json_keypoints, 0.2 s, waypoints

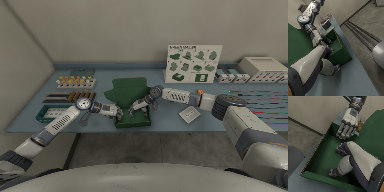R 440 37 19, -22 4 -97, 1 100 3, 69, tips 15 4 125, 21 89 125, 4 89 125, -12 90 122, -27 91 109. L 415 175 26, 2 -22 -98, -7 97 -22, 5, tips 16 -37 122, 21 -56 124, 4 -57 123, -12 -58 120, -28 -59 109. Base. Head 0 52. Camera 123 1 636, 62 0 -79, 0 -100 0
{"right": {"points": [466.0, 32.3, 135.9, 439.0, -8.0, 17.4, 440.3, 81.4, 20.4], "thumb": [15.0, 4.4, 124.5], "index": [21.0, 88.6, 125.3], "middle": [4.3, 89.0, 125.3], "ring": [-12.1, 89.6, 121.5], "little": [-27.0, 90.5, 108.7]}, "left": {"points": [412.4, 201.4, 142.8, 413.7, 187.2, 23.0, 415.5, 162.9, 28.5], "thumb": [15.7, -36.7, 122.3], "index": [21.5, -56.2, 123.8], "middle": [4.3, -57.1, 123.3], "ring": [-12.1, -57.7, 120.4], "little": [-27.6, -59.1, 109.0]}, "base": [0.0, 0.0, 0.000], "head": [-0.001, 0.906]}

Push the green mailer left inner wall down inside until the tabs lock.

{"right": {"points": [463.6, 31.3, 120.3, 434.4, -11.6, 3.5, 435.5, 76.1, 4.0], "thumb": [17.6, 6.6, 125.1], "index": [20.8, 88.4, 125.4], "middle": [3.6, 89.4, 127.7], "ring": [-12.1, 89.5, 121.5], "little": [-27.3, 91.9, 108.2]}, "left": {"points": [413.8, 203.2, 147.0, 415.7, 183.9, 28.1, 417.2, 164.6, 33.0], "thumb": [17.7, -59.1, 113.4], "index": [20.5, -44.5, 119.9], "middle": [4.3, -51.3, 121.5], "ring": [-12.0, -56.0, 119.7], "little": [-27.7, -55.6, 108.1]}, "base": [0.0, -0.1, 0.000], "head": [-0.003, 0.907]}
